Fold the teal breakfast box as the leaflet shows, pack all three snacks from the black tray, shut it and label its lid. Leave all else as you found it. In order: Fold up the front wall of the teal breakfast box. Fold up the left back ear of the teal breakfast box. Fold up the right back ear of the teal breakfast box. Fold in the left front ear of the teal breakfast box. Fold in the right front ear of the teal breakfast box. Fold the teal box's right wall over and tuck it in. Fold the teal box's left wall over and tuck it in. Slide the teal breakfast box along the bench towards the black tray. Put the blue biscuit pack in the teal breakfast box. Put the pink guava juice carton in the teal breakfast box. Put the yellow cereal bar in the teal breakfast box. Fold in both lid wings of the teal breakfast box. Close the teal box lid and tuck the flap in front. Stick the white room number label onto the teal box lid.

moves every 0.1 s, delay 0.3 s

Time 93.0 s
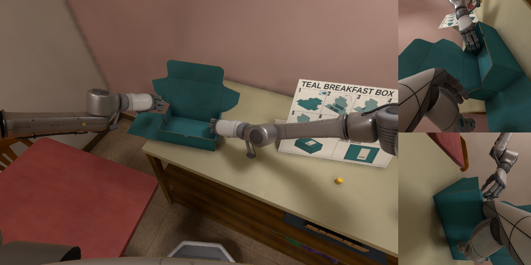C552 R521658376491570571402481507004t517542632i525562634m506563634r488564630e613576309 L446641389508582557404521483041t514478634i524420635m507420635r488419631e366569301 E504552

R501519501502501497500t501519492 L461527516484474473500
R501522501502501497500t501519492 L469537517484474474500
R501523501t501520492 L479538515486476476500
R502523501503501497500t501520492 L489525509492485486500
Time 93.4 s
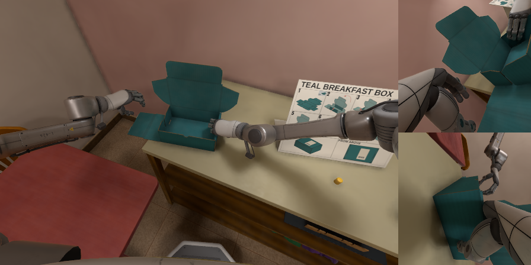C552 R521658377494571571402483508004t517542632i525562634m506563634r488564630e612575311 L427646395524588541433546442045t514480634i525419635m507418635r488418632e362580290 E504552

Rt502520492 L496510503497494496500
R500501501500499500500t502520492 L503494500502503503500
Rt502520492
Rt502522491i498487495m500493498
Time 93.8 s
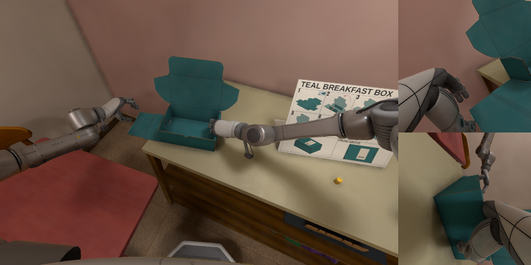C552 R521659377495571570402484510004t517542632i525561634m506563634r488565630e611575312 L419657399538585535464549420045t514480634i525418635m507418635r488418632e367595286 E504552

Rt502521491
Rt502521492
R500503499503498500500t502521491m499493497e500510496
R499506500506495501500t502521491e503521490
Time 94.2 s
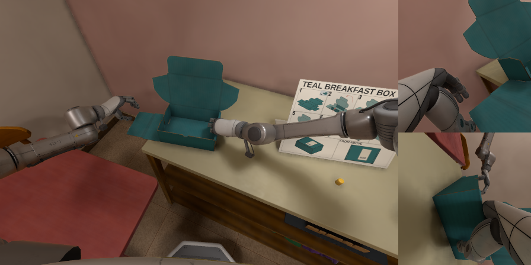C552 R520658375494572569402483509004t517542632i525562635m507563635r488565631e611574309 L420655398537586535460549422046t514480634i525418635m507418635r488418632e366593284 E504552

R501510501507495501500t502521491e502525489
R503513501505498499500t502521491e499520492
R503516501504500497500t502521491e496516496
R502517501t502521491e495514498
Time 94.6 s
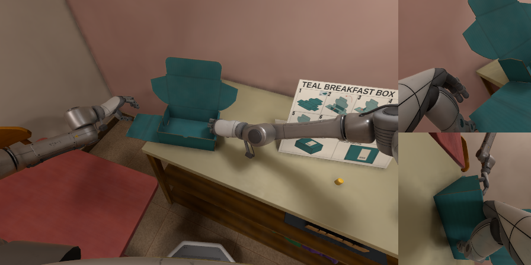C552 R520658376490570571402481505004t517542632i525562634m506563635r488565631e612577308 L420655398537586536460549423046t514480634i525418635m507418635r488418632e366593284 E504552

R503518501505500497500t502521491e495514498
R503518501505500497500t502521491e495513498 L502501501
Rt502521491
Rt502521491
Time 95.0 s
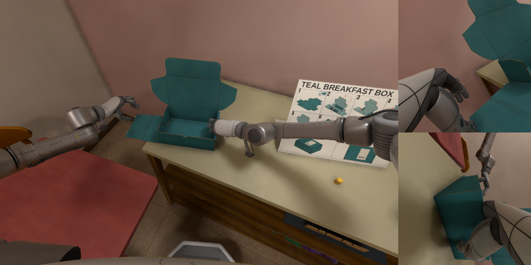C552 R520659377491571570402482505004t517542632i525562634m506563635r488565631e613580308 L420655399537586536460549423046t514480634i525418635m507418635r488418632e366593286 E504552

Rt502521491
Rt502521491
R504520501t502521491
R504521501t502521491
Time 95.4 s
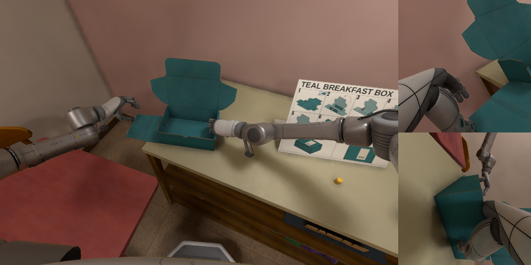C552 R520659378491571570402483505003t517543632i525562635m506563635r488565631e612580308 L420656399537586536460549423046t514480634i525418635m507418635r488418632e366594286 E504552

R503521501t502521491
Rt502521491
Rt502521491
Rt502521491
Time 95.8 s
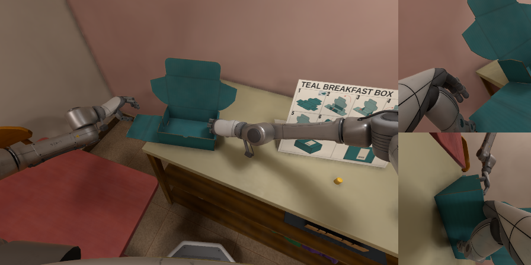C552 R520659378491571570402482506003t517543632i525562635m506563635r488565631e612581308 L420656399537586536460549423046t514480634i525418635m507418635r488418632e366594286 E504552

R504521500t502521491
R504523500t502521491
R504525500t502521491
R501501501500500500500t502521491
Rt502521491
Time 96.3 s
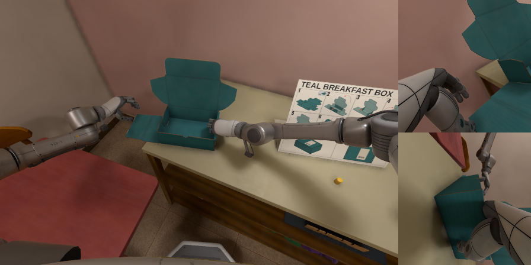C552 R520659378491571570402482505003t517542632i525562635m506563635r488565631e612581308 L420656399537586536460549423046t514480634i525418635m507418635r488418632e366594286 E504552

Rt502521491
Rt502521491
Rt502521491
Rt502521491 L501500498
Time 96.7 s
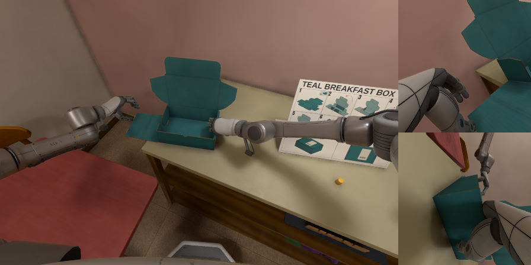C552 R519659376491573568402482506004t517542632i525562635m506563635r488565631e613580306 L420656398537586535460549422046t514480634i525418635m507418635r488418632e366593284 E504552

R501506498t502521491 L496505493498493499500
R501511498t502521491e497513496 L489511486496484498500
R501512498t502521491 L491515486497486498500
Rt502521491 L499515494
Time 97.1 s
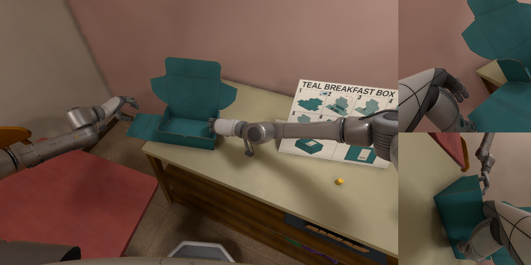C552 R519659377491572569402482506004t517543632i525562635m506563635r488565631e613580307 L420656397537586536461549422046t514480634i525418635m507418635r488418632e366593284 E504552

R501512498t502521491 L505508500500500499500
Rt502521491 L505499500500503499500
Rt502521491 L505492499500503497500
Rt502521491 L506488499499501494500t500499500
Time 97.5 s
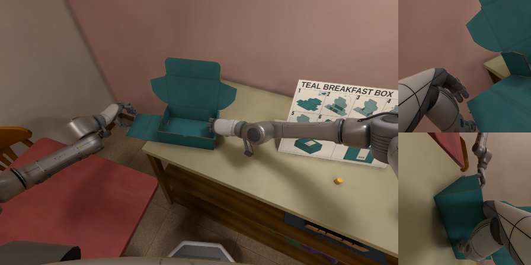C552 R519659378491572569402481506004t517542632i525562635m506563635r488565631e612582307 L418662394534586538475547415046t514480634i525418635m507418635r488418632e368605275 E504552

Rt502521491 L509483499498500491500
Rt502521491 L514477498498500489500
Rt502521491 L522475497499500491500t501495500
Rt502522491 L530478495t501493500
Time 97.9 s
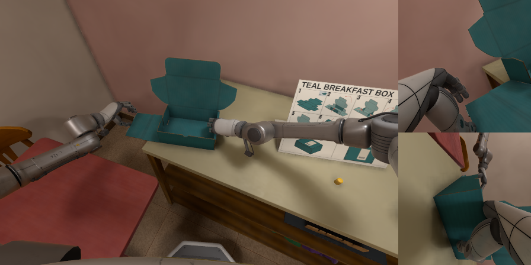C552 R520659378491572569402481506004t517542632i525562634m506563635r488565631e613582307 L419658394540584536475548416049t513483634i525418635m507418635r488418632e367602276 E504552

R500512498t502522491 L539485494500499501500
Rt502522491 L545493494501499505500t501495500
Rt502522491 L545501493504498504500
Rt502522491 L540504490507497501500t500501500
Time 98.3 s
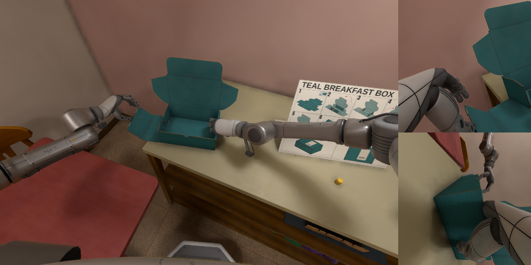C552 R520659378490572569402481506004t517542632i525561634m506562634r488564631e613583307 L426646392546582535478548415045t514480634i525418635m507418635r488418632e364598276 E504552

Rt502522491 L534509489505495500500
Rt502522491 L530515493502492500500t500503500
Rt502522491 L526521497500494501500
Rt502522491 L521524498500497503500t499503501
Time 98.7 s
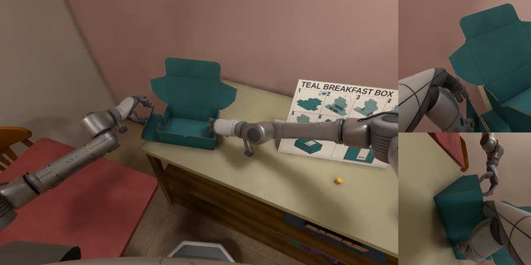C552 R520659378491572569402481506004t517542632i525561634m506562634r488565631e613582307 L443646389540582541477552418042t514476634i525418635m507418635r488418632e373612273 E504552

Rt502522491 L512517498500499503500
Rt502522491 L503508499500500501500t499503501
Rt502522491 L487496503499500494500
Rt502522491 L470489506497499487500t499504500
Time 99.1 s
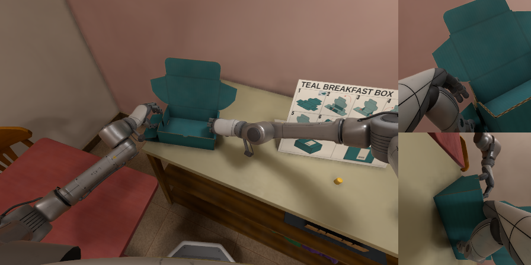C552 R519659378491572569402481506004t517542632i525561634m506563634r488565631e612582308 L452655387535583544481552417044t514478634i525418635m507418635r488418632e387627268 E504552

Rt502522491 L457497508494495490500
Rt502522491 L453511509491489497500
Rt502522491 L468513507493491501500t500502500
Rt502522491 L488506503497496501500t500500499
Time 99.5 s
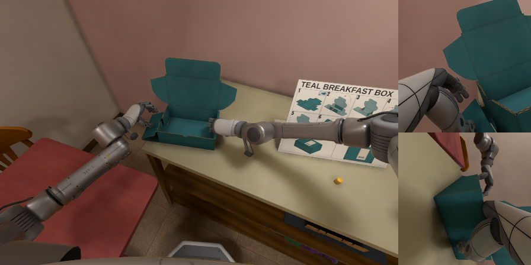C552 R519659378491572569402481506004t517542632i525561634m506563634r488565631e612582308 L444653389543580542488551415046t513480635i525418635m507418635r488418632e383625268 E504552

Rt502522491 L499501501t500499500
Rt502522491
Rt502522491 L501500501t500499500
Rt502522491
